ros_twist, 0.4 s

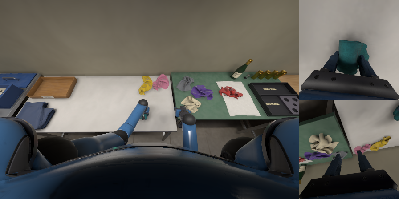R 432 -235 219, 66 -4 -75, 5 100 0, 50. L 461 52 30, 0 0 -100, 20 98 0, 60. Base. Head 0 60. Camera 97 0 950, 50 0 -87, 0 -100 0

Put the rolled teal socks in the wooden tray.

right_twist: {linear: {x: 0.000, y: 0.000, z: 0.000}, angular: {x: 0.00, y: 0.00, z: 0.00}}
right_gripper: {position: 0.050}
left_twist: {linear: {x: 0.000, y: 0.000, z: 0.006}, angular: {x: 0.01, y: 0.00, z: 0.00}}
left_gripper: {position: 0.054}
cmd_vel: {linear: {x: 0.000, y: 0.000}, angular: {z: 0.000}}
head: {pan: 0.00, tilt: 0.00}
